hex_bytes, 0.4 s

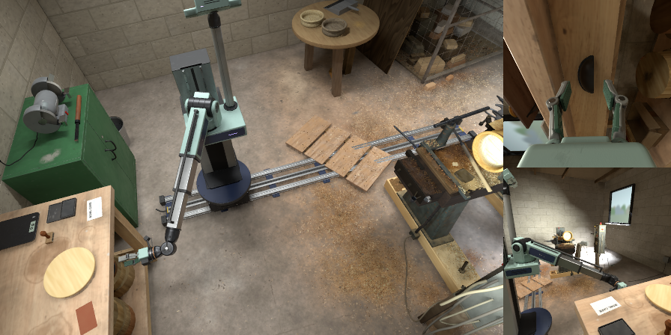R -773 1453 539, -97 1 -26, 0 100 0, 56. Base. Camera 1499, -7 80 60, 100 9 0

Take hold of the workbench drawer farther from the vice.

7B47FB9D88008008006B0800800800
